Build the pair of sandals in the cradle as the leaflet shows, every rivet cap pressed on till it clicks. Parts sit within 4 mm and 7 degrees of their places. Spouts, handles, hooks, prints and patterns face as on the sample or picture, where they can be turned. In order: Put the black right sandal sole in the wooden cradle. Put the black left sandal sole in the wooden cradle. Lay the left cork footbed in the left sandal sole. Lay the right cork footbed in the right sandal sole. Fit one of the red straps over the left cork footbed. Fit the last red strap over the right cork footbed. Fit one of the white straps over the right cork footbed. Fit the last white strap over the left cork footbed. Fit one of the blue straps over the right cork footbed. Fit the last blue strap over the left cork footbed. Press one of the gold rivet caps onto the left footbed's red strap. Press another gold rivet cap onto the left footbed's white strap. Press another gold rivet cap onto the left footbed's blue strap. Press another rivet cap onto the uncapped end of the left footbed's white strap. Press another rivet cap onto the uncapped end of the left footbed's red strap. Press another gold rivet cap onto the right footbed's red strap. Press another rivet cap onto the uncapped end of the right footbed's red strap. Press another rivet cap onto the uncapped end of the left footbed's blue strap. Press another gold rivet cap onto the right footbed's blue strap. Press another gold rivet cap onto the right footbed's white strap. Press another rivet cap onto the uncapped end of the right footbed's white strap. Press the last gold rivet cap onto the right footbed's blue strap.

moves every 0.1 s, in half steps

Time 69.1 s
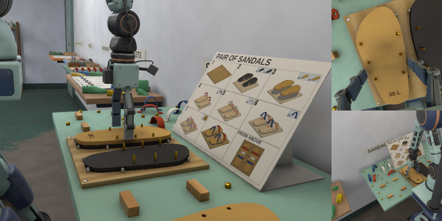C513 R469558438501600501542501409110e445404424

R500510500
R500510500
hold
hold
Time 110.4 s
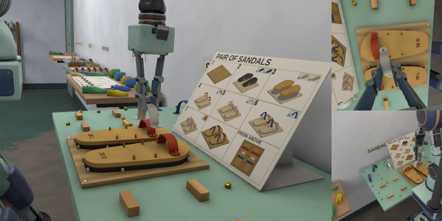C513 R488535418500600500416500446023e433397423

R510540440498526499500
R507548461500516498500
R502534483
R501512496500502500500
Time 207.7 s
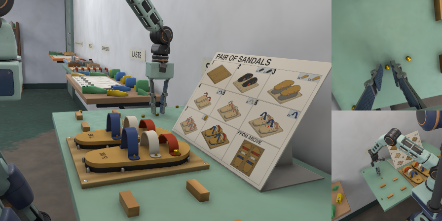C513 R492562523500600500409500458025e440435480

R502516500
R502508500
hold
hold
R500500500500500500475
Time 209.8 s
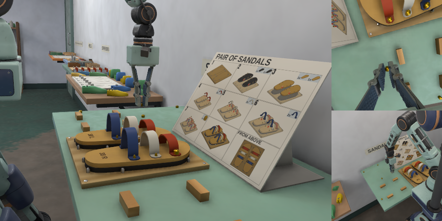C513 R477546484501600501409501458012e430406457

R467478403
R469478403
R473478400
R477478401
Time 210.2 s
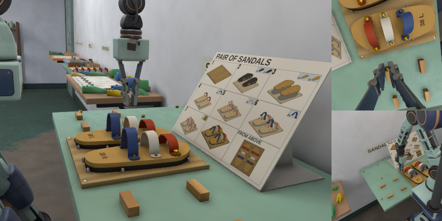C513 R471541462501600501409502458012e425398444

R481478400
R485478399
R495478398
R502486401
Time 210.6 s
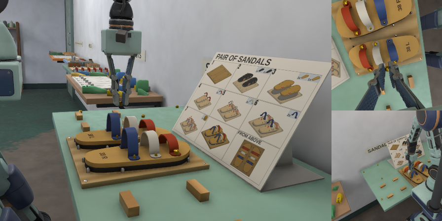C513 R467536440501600501409501458012e420392431

R505520414
R506556433
R507570461
R502564485
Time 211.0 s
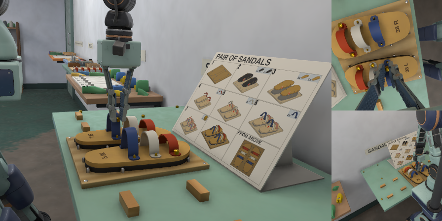C513 R469546425500600501409500458012e431396427

R499538496
R500512500
hold
hold
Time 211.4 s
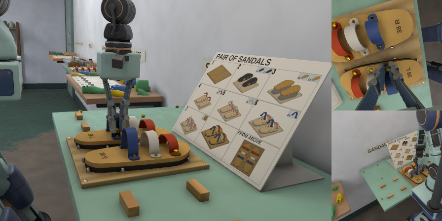C513 R469551424501600500409501458012e436399428

hold
R499502502
R499506504500498500500
R499510504
R500510500
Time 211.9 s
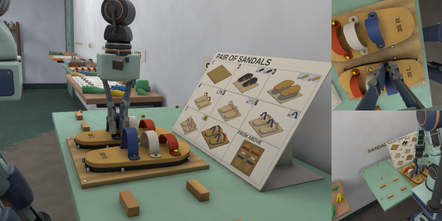C513 R468552425501600500409501458012e437400428

R500510498
R500510500
R500510500
R500510500
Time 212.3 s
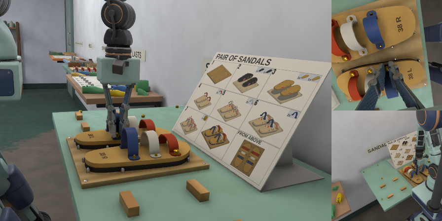C513 R468554425501600500409501458012e440401428

R500512500
R500512500
R500518500
R500522500
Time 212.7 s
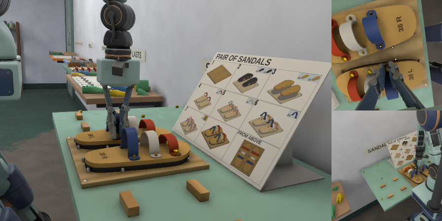C513 R468555425501600500409501458012e441402427

R498524500
R500500500
hold
hold
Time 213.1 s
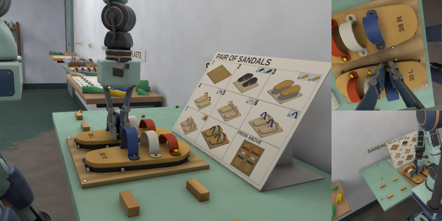C513 R469556425501600500409501458012e441402428

hold
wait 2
R500498500500500500510
R498498500500500500509
hold
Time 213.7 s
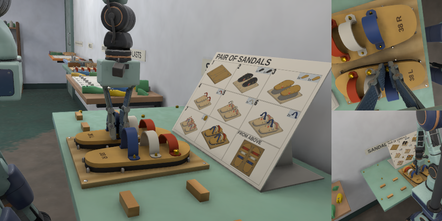C513 R468556425501600500409501458012e441402428

hold
hold
hold
hold
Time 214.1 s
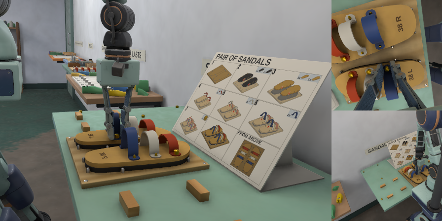C513 R468555425501600500409501458021e441402428

hold
R500496500
R500476500
R500450500
R499424502
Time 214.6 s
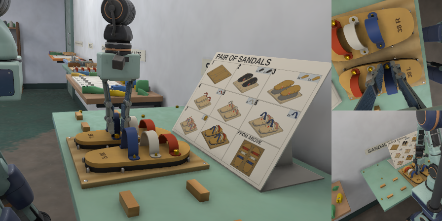C513 R468550425501600500409501458021e435398428

R494412510500498502500
R480428536500488502500
R465456566500478500503
R453488584498474500500
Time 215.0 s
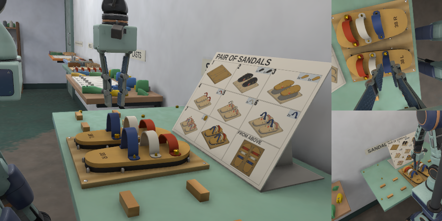C513 R464534433501600501413501450024e416391427

R449510591498472500500
R449522591500472502500
R450524589502472501500
R450524589502472501500
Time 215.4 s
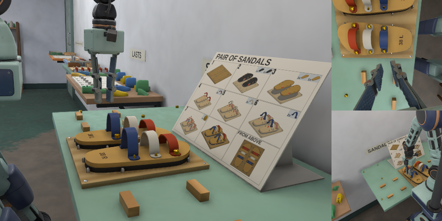C513 R453538452500600500426500433024e414391434

R451524591502472500500
R450526589502472500500
R450526589502472501500
R451524591502472501500
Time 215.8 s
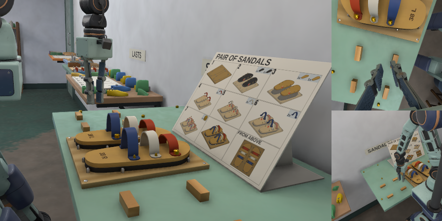C513 R441544472501600500442500418024e414394446

R451522591502472501500
R450524589502472501500
R452524588502472501500
R450524589502472500500
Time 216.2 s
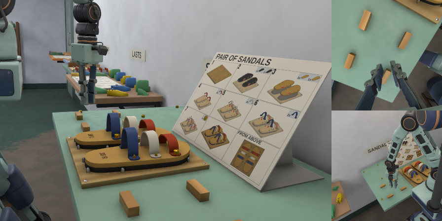C513 R430549492500600500461500408024e411400459

R450524589500472500500
R450524589500472502500
R454524586502472501500
R459520574502476500500
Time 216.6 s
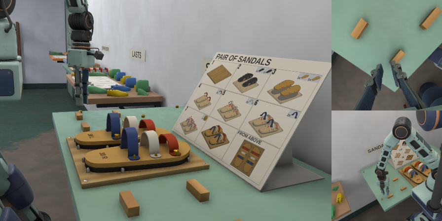C513 R419554512500600500482500402024e407407471

R466516560502482500500
R481508532502490500500
hold
R502500500
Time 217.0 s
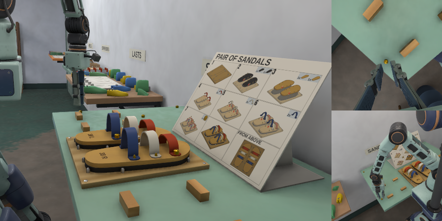C513 R414556520500600500491500400024e404411476

hold
R500500500
hold
R500506500
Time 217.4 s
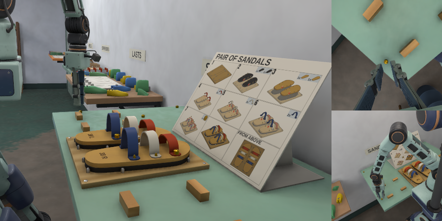C513 R415556520500600500490500400024e405411476

R500516500
R500524502
R500526502
R500526500
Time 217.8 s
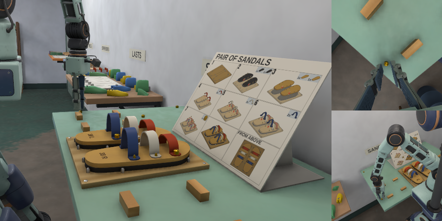C513 R415562520500600500490500400024e405414479

R500520498
R500512498
R500504500
hold
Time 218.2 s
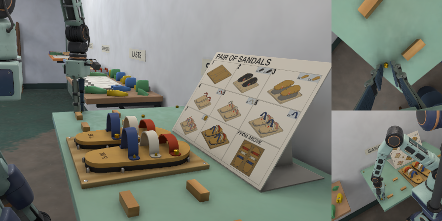C513 R415564520500600500490500400024e405416481

R500500500500500502476
hold
R500500500500500500500
hold
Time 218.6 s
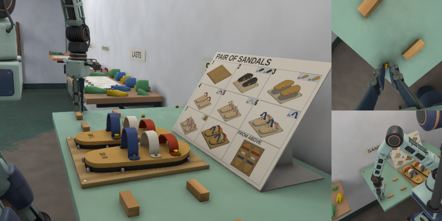C513 R414564520500600501491501400012e406416481

hold
hold
R501496498
R504472493500502500500
